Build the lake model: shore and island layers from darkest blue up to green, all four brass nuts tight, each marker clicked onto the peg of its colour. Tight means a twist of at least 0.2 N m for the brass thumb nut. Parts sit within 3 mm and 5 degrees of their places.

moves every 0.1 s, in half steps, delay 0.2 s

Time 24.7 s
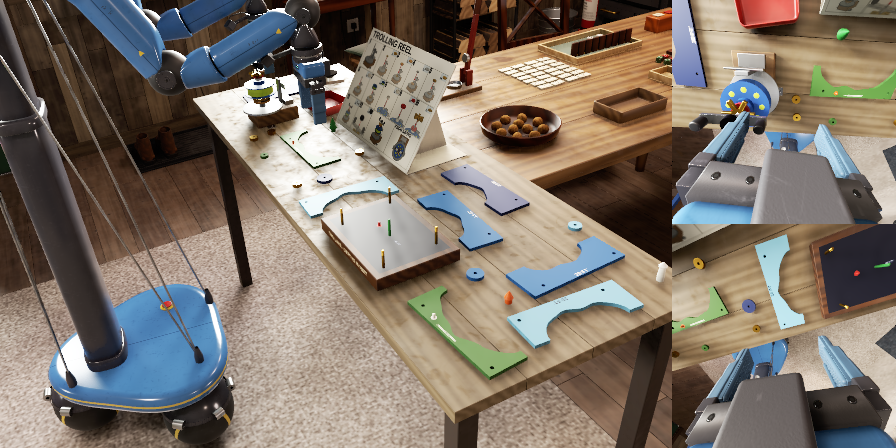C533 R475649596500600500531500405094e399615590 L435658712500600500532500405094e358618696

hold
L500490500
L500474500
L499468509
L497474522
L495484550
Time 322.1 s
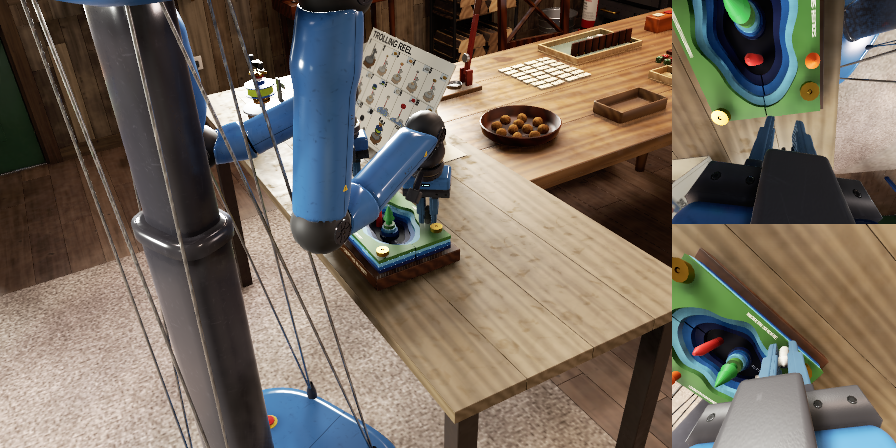C533 R534690541504598519598500478015e482641467 L492685570500600500401500488027e416643553

hold
R500500500500500500515
hold
hold
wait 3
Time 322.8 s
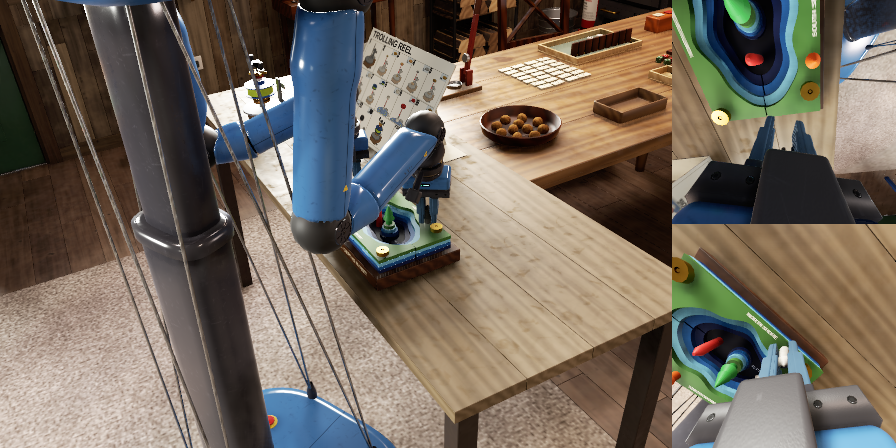C533 R534690541505598519598500478020e482641467 L492685570500600500401500488027e416643553

R500490500 L492498502500498500532
R498474499 L478496504500494500500
R500458500 L457494506500490500500
R499446502 L436492512500486500500
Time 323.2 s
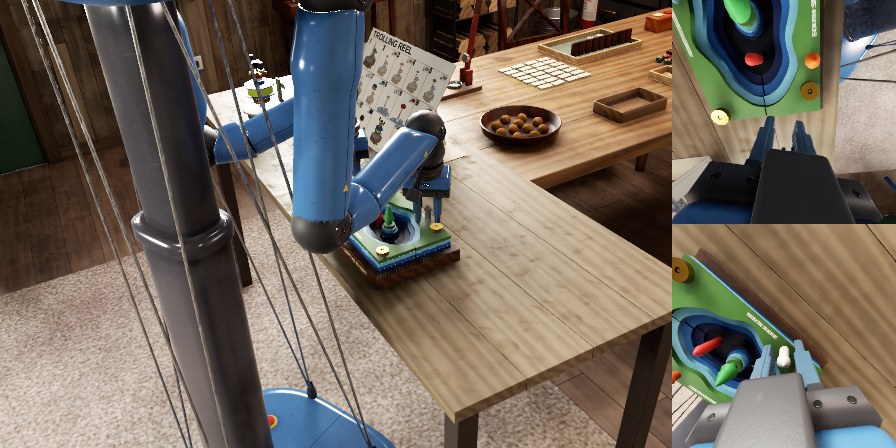C533 R534689541504598519598500478030e482641467 L491684570500600500401500487027e414644552

R501452516497502501530 L421490516500484500500
R507474539494504501500 L414488516500482500500
R527494553491508503500 L415488514500482500500
R554502555485512504500 L422490514500484500500
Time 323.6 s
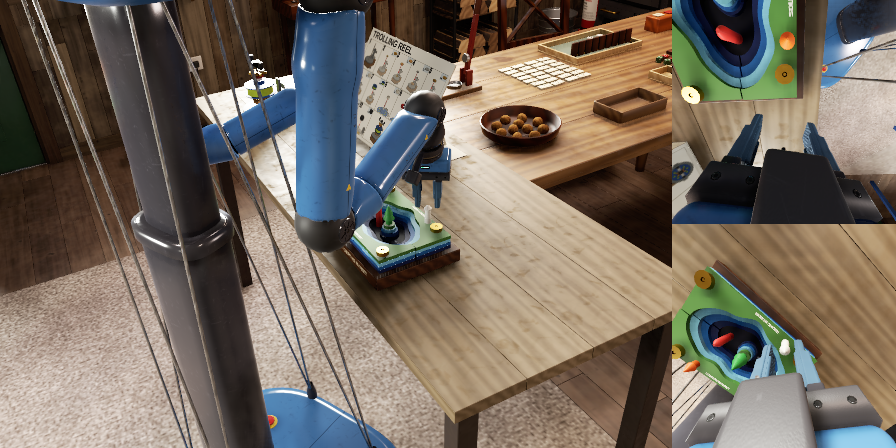C533 R534679543505598518597500477030e487642472 L476682572500600500403500476059e400643548

R579504540482514505500 L438492513500486500500
R592504515481514506500 L457494509502490501500
R583502497484510506500 L478496504
R560502491492506502500 L490498500
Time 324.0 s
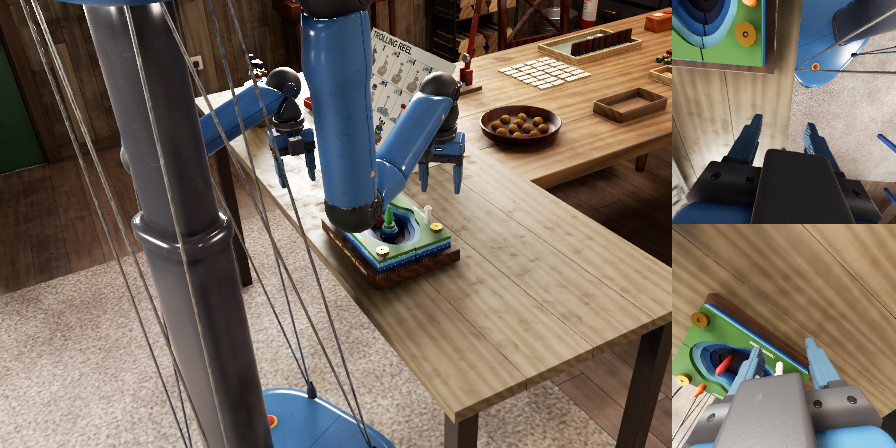C533 R550679553501600504595500467060e501643491 L459680575501600500407501464059e389640541

R535502492497504501500
hold
R500498500 L500500500
hold
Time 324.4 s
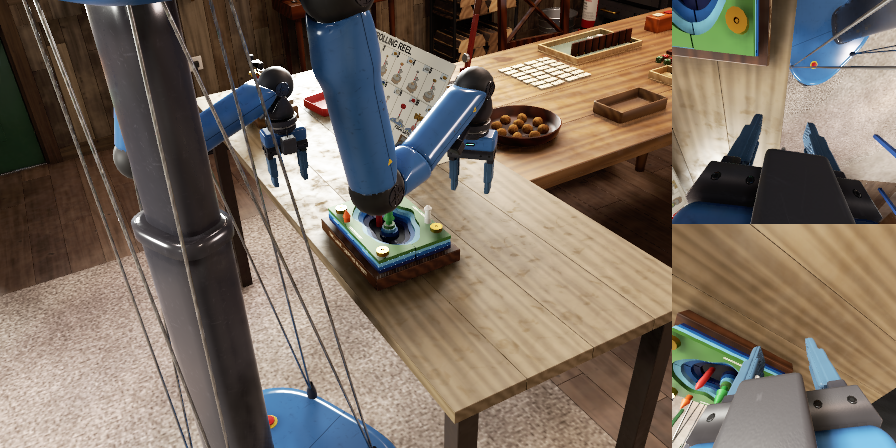C533 R559680552500600500593500464060e506642496 L458680575501600501407501464059e388640540

hold
hold
hold
hold
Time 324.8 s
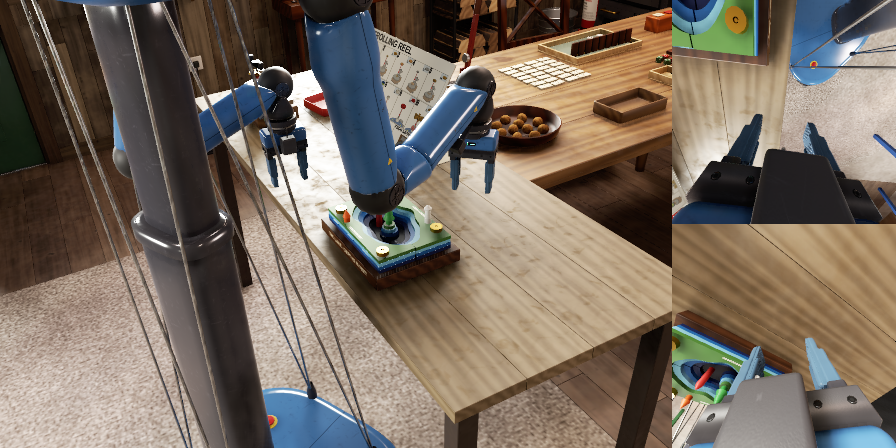C533 R559680552500600500593500464060e506642496 L458680575501600501407501464059e388640540

hold
hold
hold
hold
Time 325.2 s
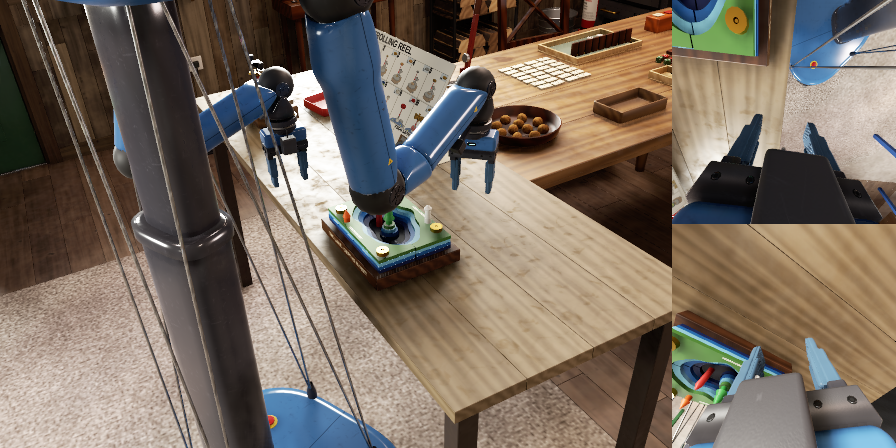C533 R559680552500600500593500464060e506642496 L458680575501600501407501464059e388640540

hold
hold
hold
hold
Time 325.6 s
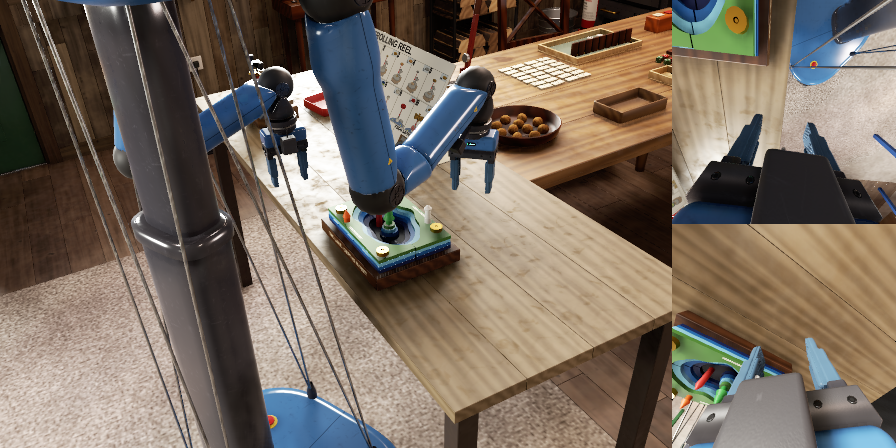C533 R559680552500600500593500464060e506642496 L458680575501600501407501464059e388640540

done
